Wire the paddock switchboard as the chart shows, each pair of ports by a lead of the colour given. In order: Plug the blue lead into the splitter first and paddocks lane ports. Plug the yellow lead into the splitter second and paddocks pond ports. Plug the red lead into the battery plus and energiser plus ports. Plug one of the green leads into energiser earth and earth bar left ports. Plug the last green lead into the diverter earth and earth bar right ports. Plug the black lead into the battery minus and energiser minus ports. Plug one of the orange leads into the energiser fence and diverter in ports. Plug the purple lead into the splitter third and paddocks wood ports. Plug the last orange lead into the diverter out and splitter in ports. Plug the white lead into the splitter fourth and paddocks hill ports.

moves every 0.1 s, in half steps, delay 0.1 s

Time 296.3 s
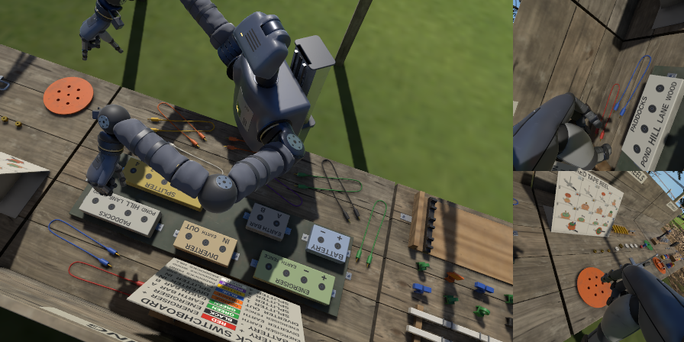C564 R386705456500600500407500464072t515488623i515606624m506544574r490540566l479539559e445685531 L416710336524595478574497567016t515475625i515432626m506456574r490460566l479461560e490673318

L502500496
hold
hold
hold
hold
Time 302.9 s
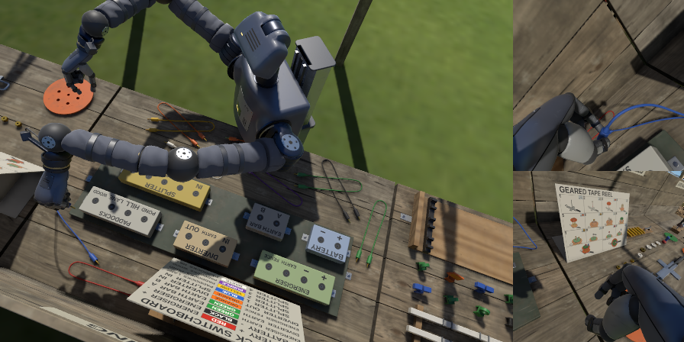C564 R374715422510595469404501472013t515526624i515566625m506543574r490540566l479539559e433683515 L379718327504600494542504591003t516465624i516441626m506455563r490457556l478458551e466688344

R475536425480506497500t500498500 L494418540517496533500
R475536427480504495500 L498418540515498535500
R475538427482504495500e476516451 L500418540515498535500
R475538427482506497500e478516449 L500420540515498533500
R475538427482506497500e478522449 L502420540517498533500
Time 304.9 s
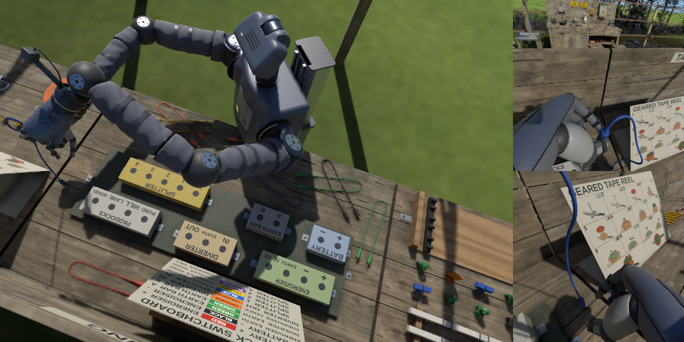C564 R359740375512575434402500483016t515525624i515569625m506544574r490540566l479539559e418700481 L377668354437574522534500594003t515465624i516441626m506455563r490457556l478458551e480670333

hold
hold
hold
R491516488
R479534471500500502500
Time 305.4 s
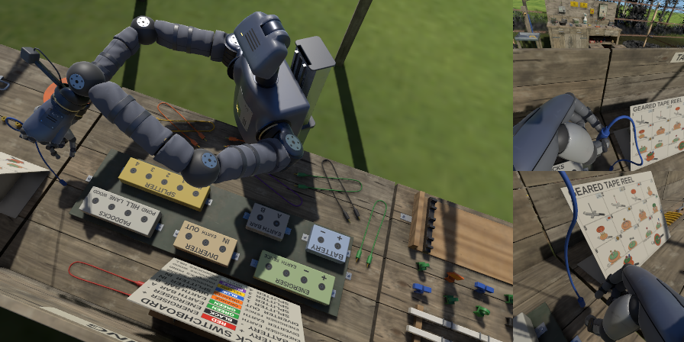C564 R358740375512574434402500483016t515525624i515569625m506544574r490540566l479539559e418700481 L378668354437574522534500594003t515465624i516441626m506455563r490457556l478458551e480670333

R470552455
R470558449502500504500
R482552457
R491538468
R499528476
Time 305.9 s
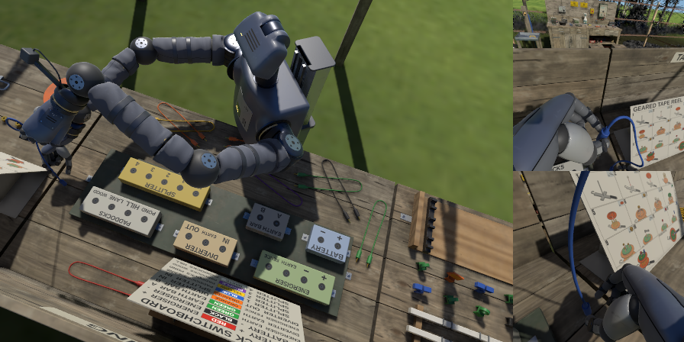C564 R352753364511575435402499482016t515525624i515569625m506544574r490540566l479539559e418709466 L377668354437574522534500594003t515465624i516441626m506455563r490457556l478458551e480670333

R503522480
R503518484
R501512488
R502506494
hold
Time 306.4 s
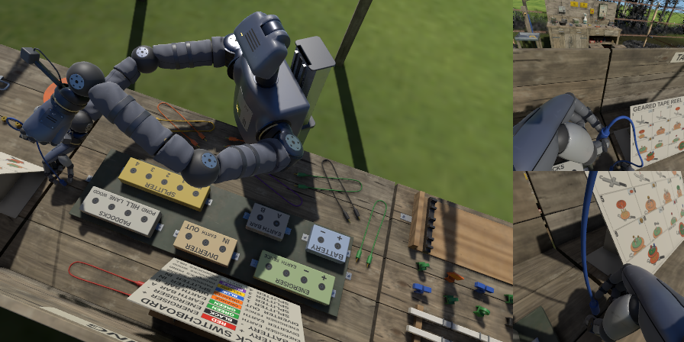C564 R353758359510575435402498482016t515525624i515569625m506544574r490540566l479539559e419713460 L377668354437574522534500594003t515465624i516441626m506455563r490457556l478458551e480670333

R500500502
hold
Rt500503500i499497500
Rt500504500i499496500
Ri500496500
Rt500503500i500495500
Rt500503500i501495500
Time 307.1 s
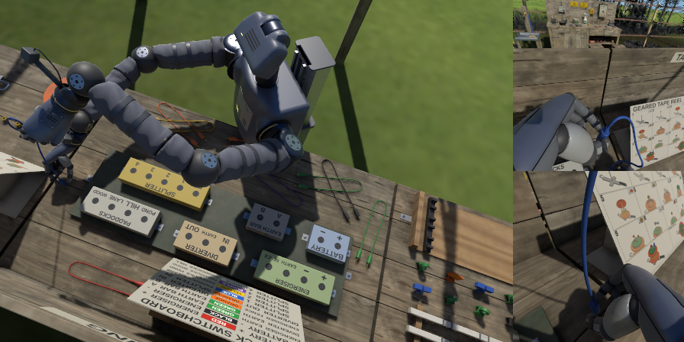C564 R353759359510575435402498482011t515528624i515566625m506543574r490540566l479539559e419714460 L377668354437574522534500594003t515465624i516441626m506455563r490457556l478458551e480670333

Ri500495500
Rt500503500i501495500
Rt500503500i500495500
Rt500503500i501495500
Rt500503499i500495498
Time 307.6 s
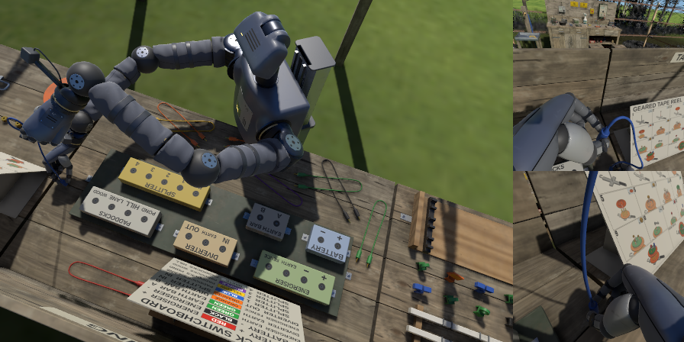C564 R353759359510575435402498482005t515531624i516559626m506543574r490540566l479539559e419714460 L377668354437574522534500594003t515465624i516441626m506455563r490457556l478458551e480670333

Rt501512496i502488495m500500498r500500498l500500498
Rt502520492i504481491m500500497r500500497
R500498500t503522492i504480491m500500497l501500497
R500492500t502521492i503480491m500500497r500500497
R500486500t503520493m500500497r500500497l501501497e500488502
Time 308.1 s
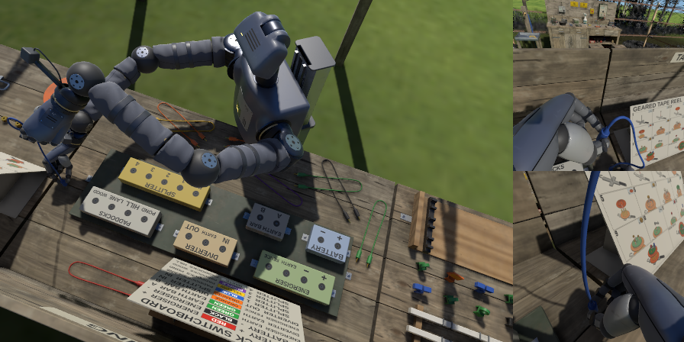C564 R353759359510575435402498482002t515534623i519557625m506544571r490540563l479539557e419714460 L377668354437574522534500594003t515465624i516441626m506455563r490457556l478458551e480670333

R502478500m500500497e500484502
R502474500m500500497r500500497l500500498e500482502
R500482500t504521492m500500497l500500498
R500492500m500500497r500501497l500500498
hold
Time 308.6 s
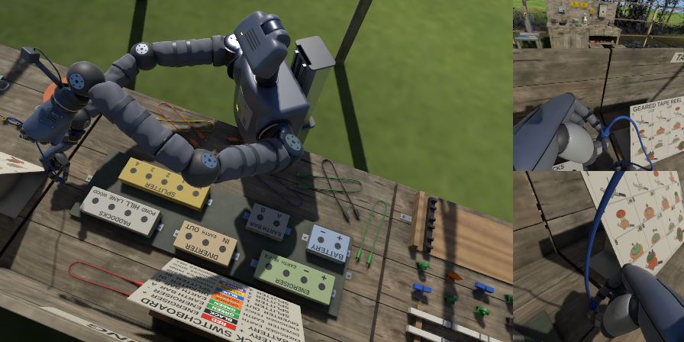C564 R353753359510575435402498482002t514533624i516556625m506544567r490540559l479540554e419710460 L378668354437574522534500594003t515465624i516441626m506455563r490457556l478458551e480669333

Rm500500497r500501498l500501498
R500494500 L504500500
R502474500 L514504503500504502500
R506450500500496500500m500501499r499501499l500501499 L528510505502510504500
R514434499500490502500 L548522506502522504500
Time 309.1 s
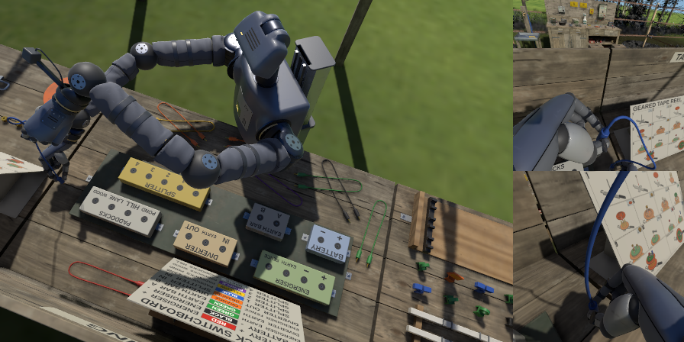C564 R353752359510575435402498482002t515533623i516557625m506544563r490541557l478541551e419709460 L378669354437574523535501594003t515465624i516441626m506455563r490457556l478458551e481670331

R522430497500486502500 L564532507502532506500
R528438493500484500500 L572540507504536506500t502488496i502512496
R532448491500482500500 L572546505504538504500t502485495i502514495
R532460491500482498500 L570550505504538504500t502483494i503517494
R534468489500484498500e502486502 L568552505504538504500t502481493i503519493
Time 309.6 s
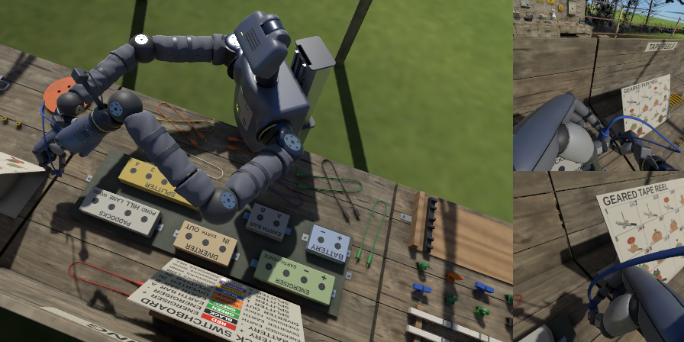C564 R359735358518575437405497470002t515533623i516557625m506545563r490542556l478542551e419704463 L395678357442570541559501581002t515465624i516441626m506455563r490457556l478458551e493680310

R537474488500484500500e502486502 L568554505504538504500t502479492i503521492
R539478486500482500500 L568556503506538504500t503477491i504523491
R539484484500482498500 L566558501506538504500
R539490482500482498500 L564562499506538504500
R539492480500482498500 L562564497506538502500e577550467
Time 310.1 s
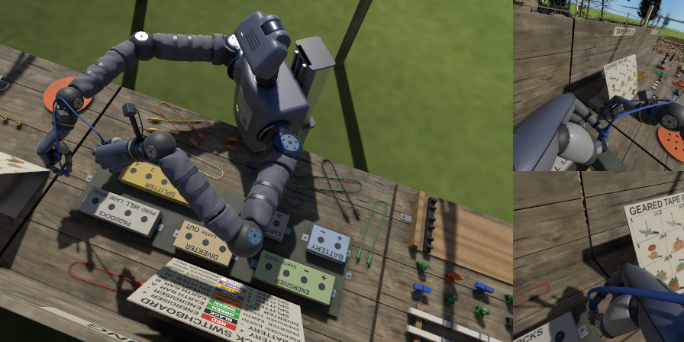C564 R369728355528575441411498455002t515533623i516557625m506545563r490542556l478542551e419702463 L414692359457566562583502556002t515465624i515441626m506455563r490457556l478458551e511697295

R539496478500482498500 L560562497506538502500
R541498476500482498500 L558564496506538502500
R541502476502484498500 L556566494506538502500
R541504474502484498500 L554568492506538502500
R541510472502482498500t505521493r500501500 L552568492506536500500
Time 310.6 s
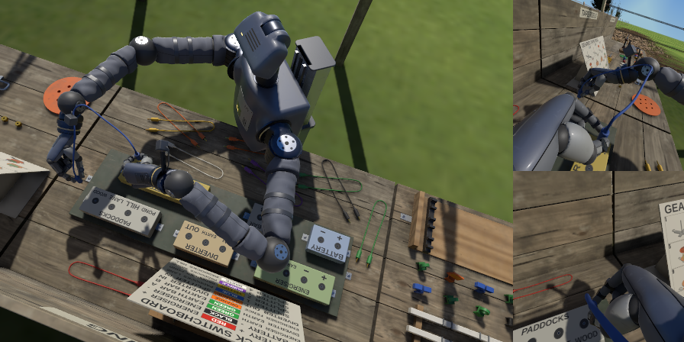C564 R380727349539575447419500441002t515533623i516557625m506545563r490542556l478542551e419703459 L431710358480561576597502524002t515465624i516441626m506455563r490457556l478458551e530710288

R539514472502482498500 L550568490506536500500t503479492i504521491
R539518470502484498500 L546568490506538500500t502486495i503514495r500499499
R539522470500484498500 L545572488504538500500t501488496i501512496
R539528470502484498500e509512470 L543570488504538500500t501489497i500511497
R533534471502484498500 L536564490506536500500
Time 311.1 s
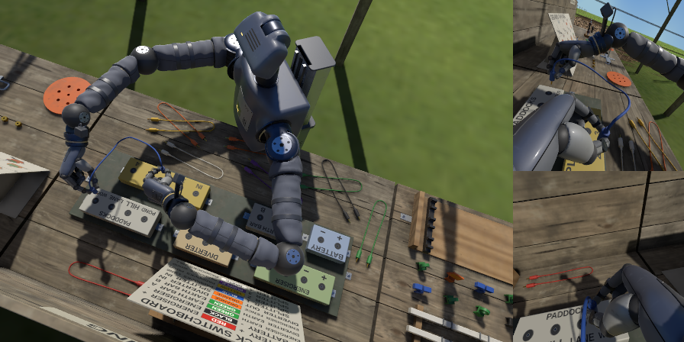C564 R392731341548575455429502429003t517533624i516557625m506545563r490543556l478542551e421707451 L445728356507557582600502491002t515465624i517441626m506455563r490457556l478458551e541719288

R527536475502488498500 L530556489504532500500i502511496
R519538483500492498500 L520544491502524500500
R510534492 L514532495500514500500
R504520498 L508516498
hold
